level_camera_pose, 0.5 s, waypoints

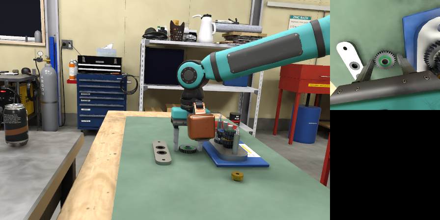R 86 272 750, 0 100 0, 99 0 12, 66. Camera 1098, 1 21 98, 100 -5 0
R521568437500600500599500512066

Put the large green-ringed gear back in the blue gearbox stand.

R522568437500600500599500511040
